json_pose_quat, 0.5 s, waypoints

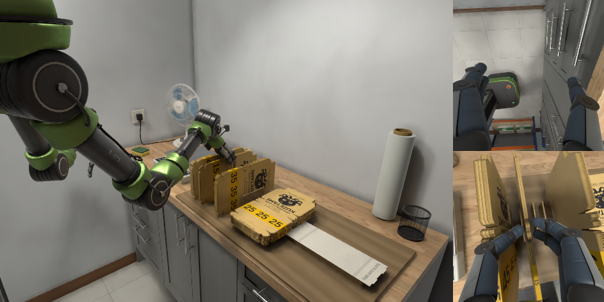R 733 -25 1090, 54 -19 -82, -17 -98 12, 13, tips 0 -16 145, 12 15 146, -12 15 147. L 439 591 927, 3 2 -100, 98 -22 2, 126, tips 0 75 145, 12 -74 147, -12 -74 147. Base. Camera -21 -794 1538, 65 67 -36, 72 -69 0
{"right": {"position": [0.733, -0.025, 1.090], "rotation": [0.082, 0.952, -0.063, 0.290], "gripper": 0.013, "thumb": [0.000, -0.016, 0.145], "index": [0.012, 0.015, 0.146], "middle": [-0.012, 0.015, 0.147]}, "left": {"position": [0.439, 0.591, 0.927], "rotation": [0.002, 0.780, 0.626, 0.017], "gripper": 0.126, "thumb": [0.000, 0.075, 0.145], "index": [0.012, -0.074, 0.147], "middle": [-0.012, -0.074, 0.147]}, "base": [0.000, 0.000, 0.000]}

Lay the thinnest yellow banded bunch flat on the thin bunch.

{"right": {"position": [0.734, -0.025, 1.088], "rotation": [0.082, 0.951, -0.062, 0.290], "gripper": 0.008, "thumb": [0.000, -0.011, 0.146], "index": [0.012, 0.010, 0.146], "middle": [-0.012, 0.010, 0.147]}}
